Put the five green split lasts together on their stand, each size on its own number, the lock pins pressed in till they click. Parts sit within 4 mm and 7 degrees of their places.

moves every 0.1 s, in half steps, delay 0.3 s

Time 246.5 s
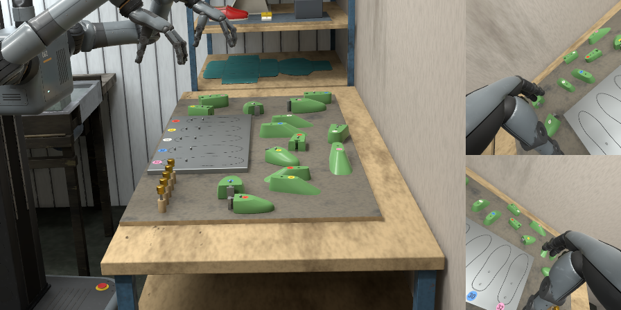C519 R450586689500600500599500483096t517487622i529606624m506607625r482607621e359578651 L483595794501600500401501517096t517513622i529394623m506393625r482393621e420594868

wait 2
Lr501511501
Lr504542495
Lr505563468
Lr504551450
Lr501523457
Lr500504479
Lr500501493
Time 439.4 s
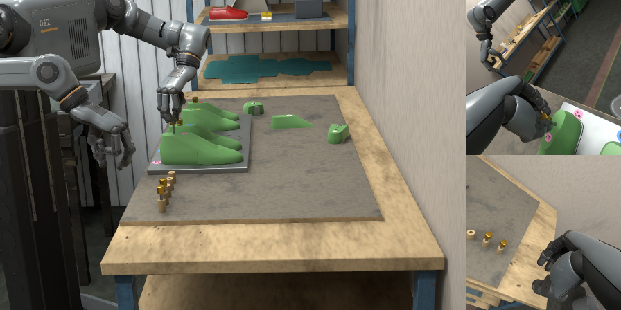C519 R432621588500600499598500478025t517526623i525567625m506567624r487540566e319572607 L455625684500600497555503584007t517466623i524443624m506443624r486457557e464598791

L502524502
hold
L500510502
hold
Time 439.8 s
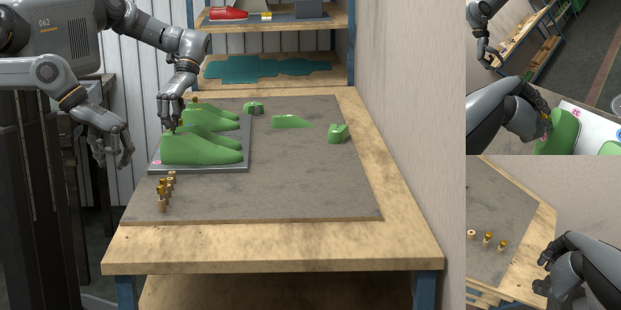C519 R431621588500600499598500478025t517526623i525567625m506567624r487540566e319572607 L455629684501600496555503584006t517465623i524443624m506442624r486457556e463599792

L500510502
L500516502
L500522502
L500526502
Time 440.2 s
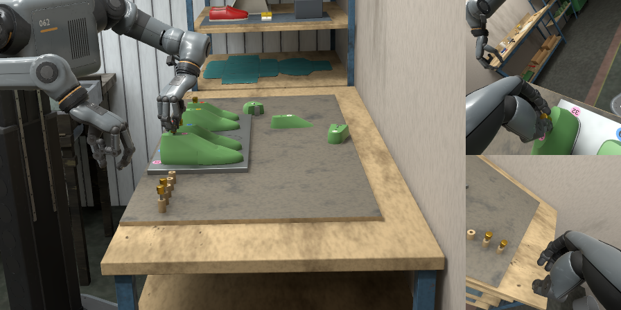C519 R431621588500600499598500478025t517526623i525567625m506567624r487540566e319572607 L455630684501600496555503584006t517465623i524443624m506442624r486457556e462600792

L499526504502500502500
L499526504t507458476m500521488
L500524502
L500516502
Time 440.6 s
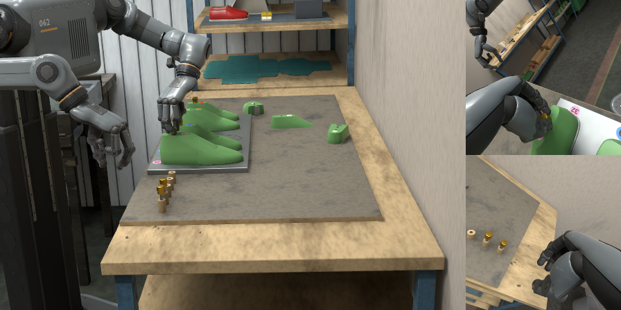C519 R431621588500600499598500478025t517526623i525567625m506567624r487540566e319572607 L455632684501600496555503584006t517465623i524443624m506443624r486457556e462600792

L499506504
L500496502
L500490502
L497490504
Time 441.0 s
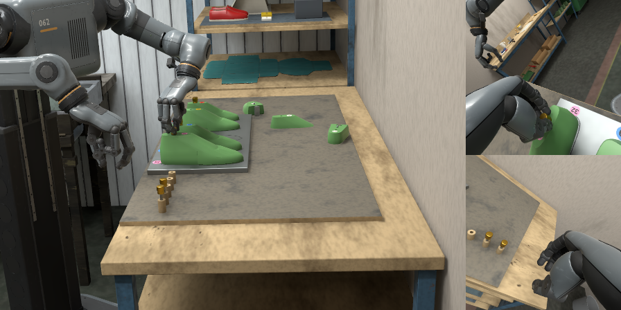C519 R431621588500600499598499478025t517526623i525567625m506567624r487540566e319572607 L455632684501600496555503584006t517465623i524443624m506442624r486457556e462600792

L498492502
hold
hold
L500500500
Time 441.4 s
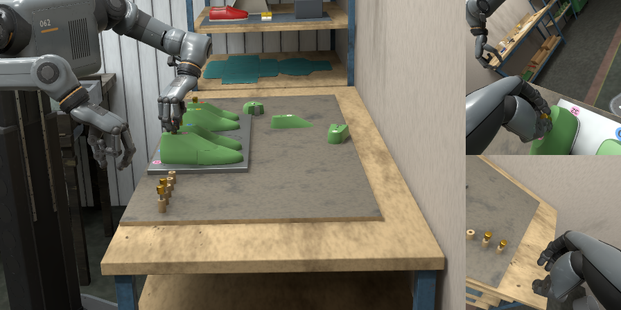C519 R432621588500600499598500478025t517526623i525567625m506567624r487540566e319572607 L455631684500600497555503584007t517465623i524442624m506442624r486457556e462600792

L500502502t505467485i499517493m500517491
L500502502t501488496i500506498m500506497
Lt500501500i500499500m500499500
L500500500t500501500i500499500m500499500
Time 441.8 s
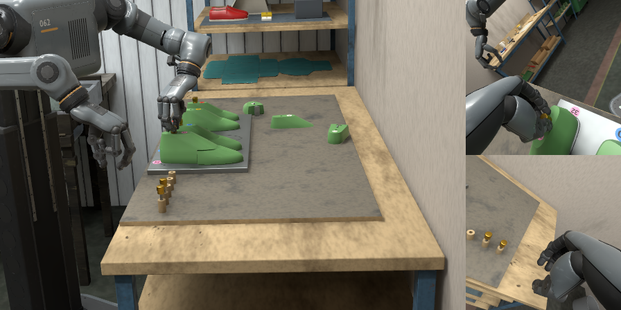C519 R432621588500600499598500478025t517526623i525567625m506567624r487540566e319572607 L455631684500600497555503584007t517465623i524442624m506442624r486457556e463600792

L500498500t500501500i500499500m500499500
Lt500501499i500499499m500498499
L500496500t500505499i500495499m500495499r500501502
L500492500t500507500i501491499m500491499r500501505
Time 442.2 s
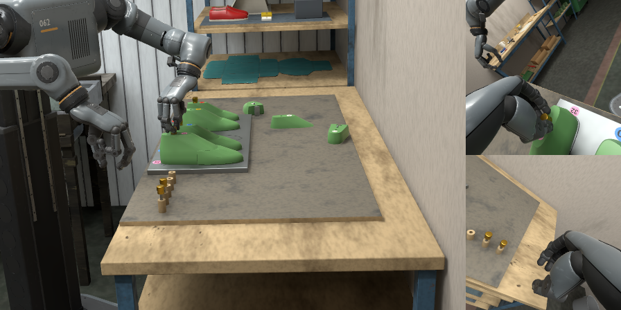C519 R432621588500600499598500478025t517526623i525567625m506567624r487540566e319572607 L455631684500600497555503584012t517468623i525440625m506440625r486457556e462600792

L502486502r500502507
L510470504500496500500t500503501i500497501m500497501r500502506
L521456507500492500500t500504501i500497501m500497501r500501505
L544460517500482500500t500508500i501493500m500493500
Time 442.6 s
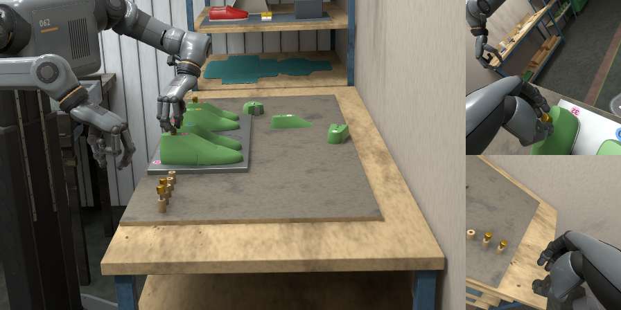C519 R432621588500600499598500478025t517526623i525567625m506567624r487540566e319572607 L455630684500600497555503584021t517472623i525435624m506435624r487458558e463599792

L567476527500470500500t500513500i501487500m500487500r500500502
L590490536500458500500t500514500i501487500m500487500
L605496543502452500500i501491500m500491500r500500501
L614500546502450500500
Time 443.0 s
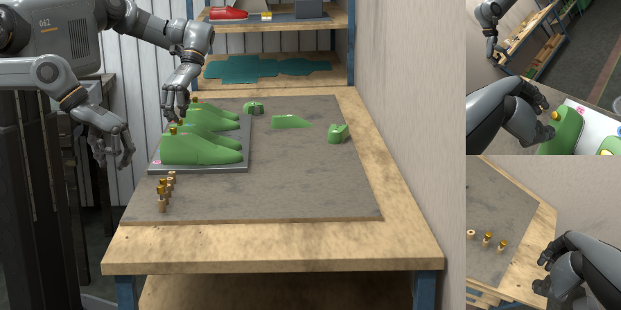C519 R432621588500600500598500478025t517526623i525567625m506567624r487540566e319572607 L462622687500600497546503589037t517480623i526426625m506426625r487460566e463595796

L615500544500450498500
L615500544500448498500
L615500544502448500500
L615500544502448500500
